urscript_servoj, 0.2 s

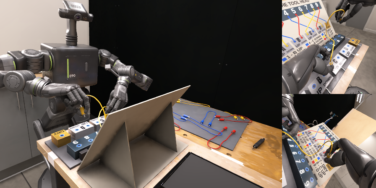R joints 76 80 -72 120 79 -17 1, 504 -235 1032, 54 31 -78, 56 56 61, 6, tips 16 33 125, 23 52 125, 7 57 127, -10 40 65, -21 39 59. L joints 66 29 -60 115 63 -68 56, 418 -52 952, -25 -43 -87, -86 50 0, 25, tips 15 -28 124, 23 -67 125, 6 -68 125, -10 -42 59, -22 -41 53. Torso joints 256. Base. Camera 996 -537 1292, -59 74 -32, 76 64 8
servoj([1.3230, 1.3969, -1.2511, 2.1012, 1.3764, -0.2950, 0.0213]) # right
rq_move(238) # right
set_thumb([0.016, 0.033, 0.125]) # right
set_index([0.023, 0.052, 0.125]) # right
set_middle([0.007, 0.057, 0.127]) # right
set_ring([-0.010, 0.040, 0.065]) # right
set_little([-0.021, 0.039, 0.059]) # right
servoj([1.1470, 0.5012, -1.0526, 2.0046, 1.0920, -1.1808, 0.9751]) # left
rq_move(190) # left
set_thumb([0.015, -0.028, 0.124]) # left
set_index([0.023, -0.067, 0.125]) # left
set_middle([0.006, -0.068, 0.125]) # left
set_ring([-0.010, -0.042, 0.059]) # left
set_little([-0.022, -0.041, 0.053]) # left
set_torso([0.256])
set_base([0.000, 0.000, 0.0000])

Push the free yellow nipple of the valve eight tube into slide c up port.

servoj([1.3677, 1.3509, -1.2385, 2.0605, 1.4655, -0.4475, 0.0839]) # right
rq_move(255) # right
set_thumb([0.015, 0.038, 0.124]) # right
set_middle([0.006, 0.053, 0.125]) # right
servoj([1.2516, 0.4983, -1.0250, 2.0092, 1.1265, -1.2400, 1.0187]) # left
rq_move(185) # left
set_thumb([0.015, -0.027, 0.125]) # left
set_index([0.023, -0.067, 0.126]) # left
set_ring([-0.010, -0.040, 0.064]) # left
set_little([-0.021, -0.040, 0.056]) # left
set_base([0.000, 0.000, -0.0002])
